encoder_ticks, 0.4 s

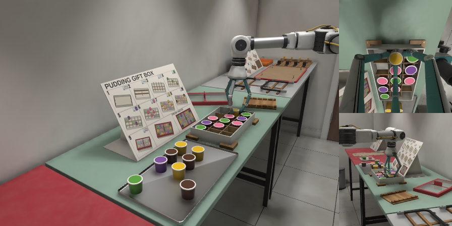R joints 107 73 -100 96 -84 86 56, 528 -373 57, 0 8 -100, -83 56 4, 40, tips 0 -25 199, 23 14 199, -23 13 199. Torso joints 234. Base. Camera 204 710 482, 50 -79 -37, -85 -52 -4
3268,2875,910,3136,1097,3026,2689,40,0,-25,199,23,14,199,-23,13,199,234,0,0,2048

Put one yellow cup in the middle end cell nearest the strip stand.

3265,2875,909,3136,1095,3022,2689,25,0,-19,198,13,8,197,-14,6,196,234,0,0,2048
